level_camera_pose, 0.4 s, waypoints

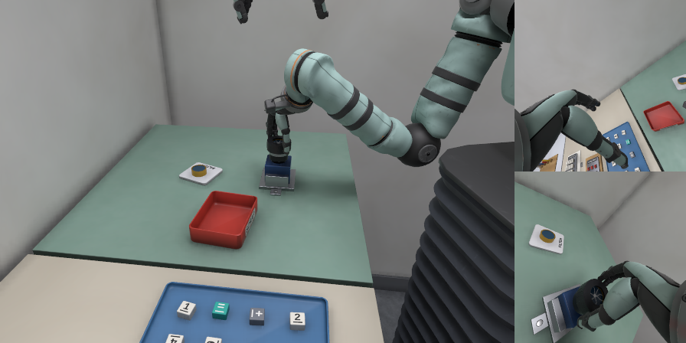R 48 348 747, 0 100 0, -35 0 94, 65, tips 13 1 105, 18 78 106, 4 78 105. L 31 51 488, 0 100 0, 99 0 13, 81, tips 13 10 103, 18 -89 104, 3 -90 105. Base. Camera 448, 0 49 87, 100 0 0
R512587437500600500465500594065t500500500i500500500m500500500 L508513372500600500599500513081t500500500i500500500m500500500 B500500500

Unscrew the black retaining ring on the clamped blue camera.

R512587437501600500455500589043t500513500i500488500m500487500
